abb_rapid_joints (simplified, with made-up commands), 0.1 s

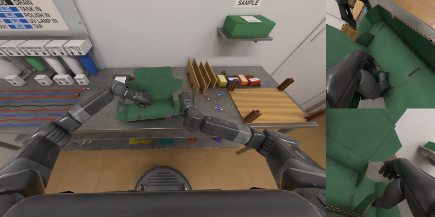R joints 44 38 -71 121 -11 -79 78, 487 -113 74, 47 -1 -88, 88 -1 47, 64, tips 14 7 124, 21 86 125, 4 86 125, -13 86 121, -27 89 109. L joints 51 36 -56 89 77 -60 -55, 517 110 26, 26 1 -96, -5 100 0, 0, tips 23 -40 105, 19 -56 108, 7 -45 62, -10 -43 56, -22 -42 51. Torso joints 293. Base. Head -1 51. Camera 85 -1 575, 59 -1 -80, -2 -100 0
T_ROB_R: MoveAbsJ [44.2,38.3,-71.5,120.9,-11.5,-79.4,77.9], v10, fine, tool0;
T_ROB_R: g_MoveTo 63.6;
T_ROB_R: Set_thumb [13.8,7.2,124.2];
T_ROB_R: Set_index [21.3,85.9,125.0];
T_ROB_R: Set_middle [3.6,85.8,125.1];
T_ROB_R: Set_ring [-12.9,86.3,121.4];
T_ROB_R: Set_little [-27.2,88.5,109.3];
T_ROB_L: MoveAbsJ [51.5,35.7,-56.0,88.6,77.0,-60.1,-55.3], v10, fine, tool0;
T_ROB_L: g_MoveTo 0.0;
T_ROB_L: Set_thumb [23.2,-40.3,105.0];
T_ROB_L: Set_index [18.6,-55.7,107.9];
T_ROB_L: Set_middle [6.5,-45.3,61.7];
T_ROB_L: Set_ring [-9.7,-43.3,56.1];
T_ROB_L: Set_little [-21.9,-41.8,51.0];
Set_torso [293.0];
Set_base [0.0,0.0,0.0];
Set_head [-1.0,51.3];

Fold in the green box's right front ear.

T_ROB_R: MoveAbsJ [45.0,33.5,-73.3,119.9,-13.0,-83.3,77.9], v200, fine, tool0;
T_ROB_R: g_MoveTo 62.2;
T_ROB_R: Set_thumb [15.9,9.0,124.2];
T_ROB_R: Set_middle [4.5,86.0,125.1];
T_ROB_R: Set_ring [-12.1,86.7,121.4];
T_ROB_L: MoveAbsJ [50.9,35.4,-56.5,88.0,76.9,-59.9,-55.9], v80, fine, tool0;
T_ROB_L: Set_thumb [21.1,-59.6,92.6];
T_ROB_L: Set_index [23.3,-37.8,95.3];
T_ROB_L: Set_middle [6.6,-44.9,62.7];
T_ROB_L: Set_ring [-9.8,-43.4,55.8];
T_ROB_L: Set_little [-21.7,-41.9,51.2];
Set_base [0.0,0.1,0.0];
